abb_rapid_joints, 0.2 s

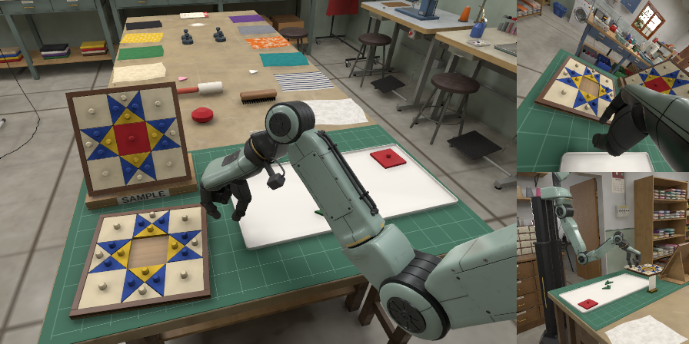R joints 6 18 108 24 -95 -32, 626 38 78, 0 1 -100, 83 56 1, 12, tips 19 35 148, 20 78 150, 8 53 90, -14 49 80. Torso joints 653. Base. Camera 245 339 583, 53 -57 -63, -73 -69 0
MoveAbsJ [6.2,17.5,108.3,23.6,-95.4,-31.7], vmax, fine, tool0;
g_MoveTo 11.5;
Set_thumb [19.3,34.6,148.5];
Set_index [20.5,77.8,149.7];
Set_middle [8.1,52.5,89.6];
Set_ring [-13.8,48.7,79.8];
Set_torso [653.0];
Set_base [0.0,0.0,0.0];

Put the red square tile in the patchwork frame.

MoveAbsJ [11.2,15.3,111.7,21.2,-95.5,-28.4], vmax, fine, tool0;
g_MoveTo 11.8;
Set_thumb [19.4,34.4,148.5];
Set_index [20.1,77.6,149.6];
Set_middle [8.1,52.6,89.8];
Set_ring [-13.8,48.9,79.5];
